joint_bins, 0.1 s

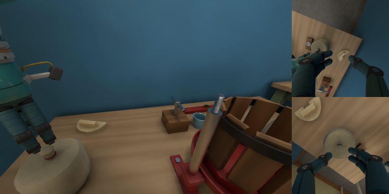R joints 104 -7 -84 59 -86 79 30, 353 227 172, 0 0 -100, -56 -83 0, 40, tips 0 -29 145, 12 28 146, -12 28 147. L joints 81 80 -57 96 -81 99 63, 461 361 332, 0 0 -100, 88 47 0, 40, tips 0 29 146, 12 -28 147, -12 -28 146. Torso joints 482. Base. Head 0 28. Camera 199 0 345, 88 0 -47, 0 -100 0

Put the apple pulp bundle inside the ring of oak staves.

124 125 125 124 126 125 126 81 128 128 128 128 128 128 128 128 128 128 128 128 128 128 128 128 81 128 128 128 128 128 128 128 128 128 128 128 128 128 128 128
